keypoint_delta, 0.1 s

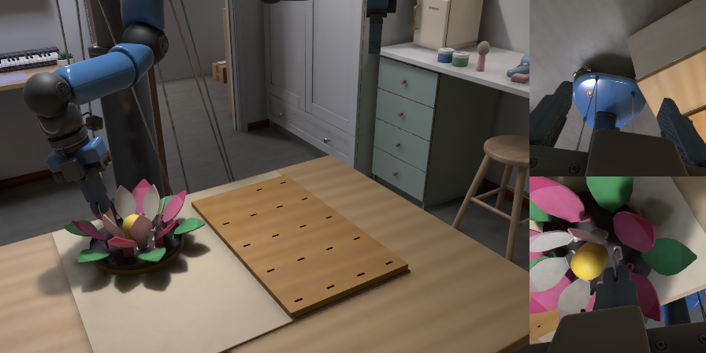R -322 475 839, 24 97 0, -97 24 2, 3. L 269 301 1320, 0 100 0, -19 0 -98, 94. Base. Camera 581, -1 45 89, 100 3 0

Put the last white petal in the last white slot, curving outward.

R500504500505499500496502500 L500500500 B500500500
